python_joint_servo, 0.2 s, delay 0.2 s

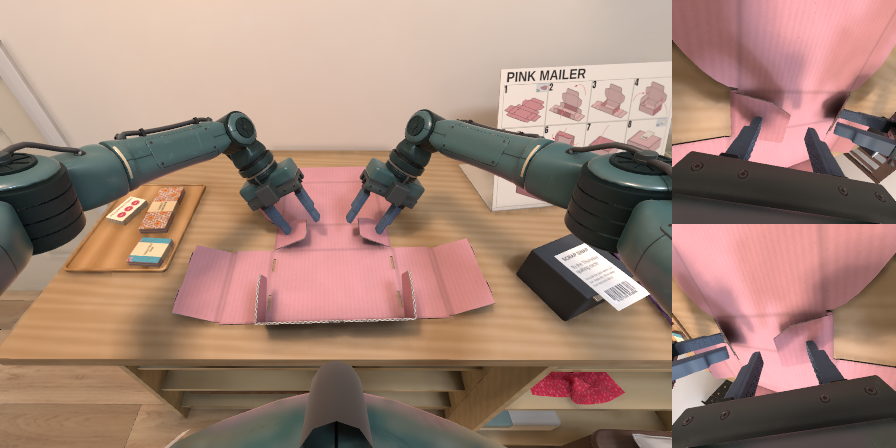R joints 81 15 -97 44 121 -75 18, 574 -61 47, -19 47 -86, 3 -88 -48, 60. L joints 81 19 -97 49 123 -73 21, 572 73 49, -17 -50 -85, 3 -86 50, 60. Torso joints 319. Base. Head 0 45. Camera 111 0 499, 71 0 -70, 0 -100 0
right.servo_j([1.408, 0.255, -1.686, 0.770, 2.120, -1.312, 0.314])
right.gripper.move(0.060)
left.servo_j([1.410, 0.326, -1.688, 0.852, 2.138, -1.268, 0.368])
left.gripper.move(0.060)
torso.move(0.319)
base.move(0.000, 0.000, 0.000)
head.move(0.001, 0.781)

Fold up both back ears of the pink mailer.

right.servo_j([1.375, 0.213, -1.677, 0.710, 2.115, -1.302, 0.286])
left.servo_j([1.378, 0.286, -1.683, 0.800, 2.130, -1.255, 0.350])
